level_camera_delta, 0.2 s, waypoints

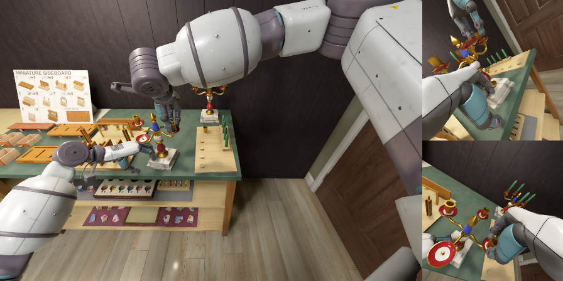R -150 336 505, 1 100 0, 13 0 99, 19, tips 21 38 153, 33 77 154, 8 77 153. L -295 519 473, 26 93 26, -68 36 -63, 61, tips 22 -17 153, 30 -99 155, 6 -99 154. Base. Head -24 40. Camera 561, 0 63 77, 100 0 0

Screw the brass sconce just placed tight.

R500500502499448501503t500499500i500501500m500501500 L501517500495500502496t500501500i500500500m500507501
